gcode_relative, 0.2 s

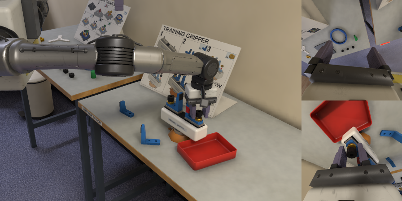R 666 -190 136, 0 0 -100, -100 -9 0, 33. L 392 453 341, 0 0 -100, 0 -100 0, 94. Base. Camera 432 -1179 745, 6 87 -49, 100 -6 2

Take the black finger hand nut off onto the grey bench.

T1 G91 G1 X0.1 Y0.0 Z-0.9 A0.0 B0.0 C0.0 S16.8
